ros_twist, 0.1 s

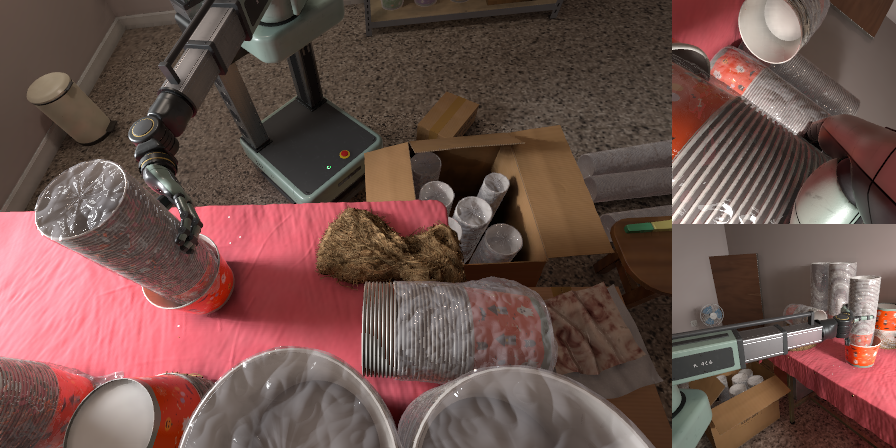R 584 -650 964, 53 -85 1, 85 53 -1, 96, tips 15 -15 120, 22 116 117, 5 117 118, -11 116 116. Camera 1032 -534 1450, -43 23 -87, 66 74 -13

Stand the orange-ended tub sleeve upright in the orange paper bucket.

twist: {linear: {x: 0.062, y: 0.035, z: -0.002}, angular: {x: 0.00, y: 0.00, z: 0.00}}
gripper: {position: 0.096}
thumb: {thumb_x: 0.011, thumb_y: 0.001, thumb_z: -0.009}
index: {index_x: 0.000, index_y: 0.000, index_z: 0.000}
middle: {middle_x: 0.000, middle_y: 0.000, middle_z: 0.000}
ring: {ring_x: 0.000, ring_y: 0.000, ring_z: 0.000}
